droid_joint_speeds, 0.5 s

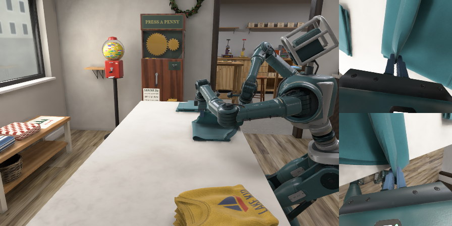R joints 134 -10 -119 107 -63 76 71, 344 -4 885, 25 -41 -88, 36 -80 48, 8. L joints 78 35 -66 89 -91 80 -106, 542 89 890, 15 -44 -88, -36 81 -47, 8. Torso joints 267. Base. Camera 36 1426 1296, 46 -85 -27, -88 -48 0

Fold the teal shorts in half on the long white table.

[-0.30, -0.28, 0.06, -0.21, -0.17, 0.24, 0.22, 0.94, -0.26, 0.28, 0.06, 0.22, 0.00, -0.28, -0.14, 0.93, 0.002, 0.000, 0.000, 0.000]
